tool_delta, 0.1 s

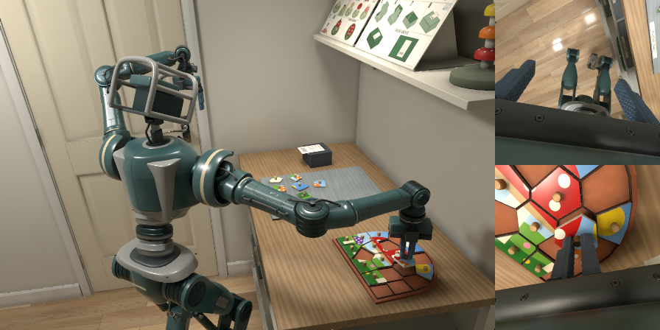R 420 768 889, 0 100 -1, 98 0 -22, 11. L -271 445 1502, 0 100 0, 86 0 -52, 110. Base. Camera 834, -3 44 90, 100 7 0

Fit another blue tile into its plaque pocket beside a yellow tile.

R498501501500500500490 L500500500 B500500500
